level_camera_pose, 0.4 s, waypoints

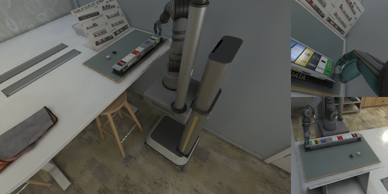R 62 528 1067, 0 100 0, -55 0 83, 31, tips 14 19 104, 18 60 105, 4 65 106. Base. Camera 1607, -5 77 64, 100 6 0
R516632517500600500445500583031t500500500i500500500m500500500 B500500500

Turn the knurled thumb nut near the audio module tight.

R521632521500600500445500584029t499499500i500499500m499492498
